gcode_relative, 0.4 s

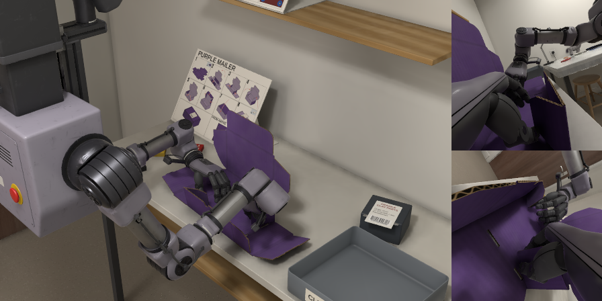R 584 -120 779, 45 6 -89, 1 100 7, 6, tips 16 45 123, 22 60 124, 5 73 122, -13 70 122, -33 72 109. L 536 43 798, -26 -52 -81, -15 85 -50, 45, tips 15 -19 124, 23 -78 125, 5 -80 125, -14 -80 122, -35 -80 110. Base. Camera -499 -1139 1872, 59 64 -50, 73 -69 -2

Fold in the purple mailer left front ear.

T1 G91 G1 X0.0 Y0.0 Z0.0 A0.0 B0.0 C0.0 S0.0
T2 G91 G1 X-11.1 Y-8.6 Z3.3 A-0.2 B1.4 C-1.6 S57.1
T2 M100 (thumb) 0.6 4.4 0.1
